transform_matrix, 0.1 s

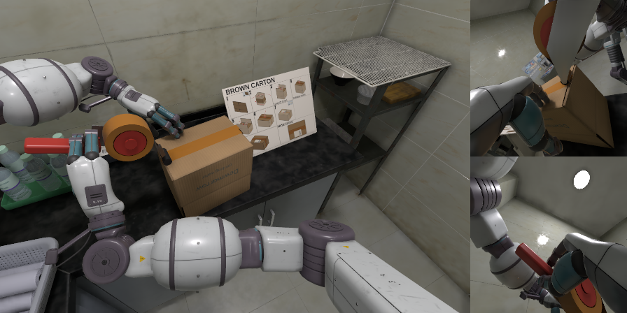R 500 382 351, 84 54 -2, 15 -20 97, 14, tips 31 39 153, 28 75 154, 5 72 152. L 713 294 223, 8 -40 -91, 34 87 -35, 90, tips 21 -3 153, 30 -113 155, 6 -113 154. Base. Head 6 46. Camera 159 7 703, 69 7 -72, 10 -100 0
right matrix: -0.522 0.155 0.839 0.500 0.815 -0.199 0.544 0.382 0.251 0.968 -0.022 0.351; gripper: 0.014; thumb: 0.031 0.039 0.153; index: 0.028 0.075 0.154; middle: 0.005 0.072 0.152
left matrix: -0.937 0.339 0.078 0.713 0.282 0.871 -0.401 0.294 -0.204 -0.354 -0.913 0.223; gripper: 0.090; thumb: 0.021 -0.003 0.153; index: 0.030 -0.113 0.155; middle: 0.006 -0.113 0.154
base: 0.000 0.000 0.000
head: 0.099 0.799

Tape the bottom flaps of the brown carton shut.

right matrix: -0.543 0.085 0.835 0.498 0.830 -0.093 0.549 0.387 0.125 0.992 -0.020 0.344; gripper: 0.000; thumb: 0.033 0.071 0.140; index: 0.029 0.053 0.145; middle: 0.005 0.068 0.149
left matrix: -0.936 0.342 0.088 0.714 0.287 0.882 -0.375 0.295 -0.205 -0.325 -0.923 0.214; gripper: 0.075; index: 0.031 -0.102 0.155; middle: 0.006 -0.113 0.155
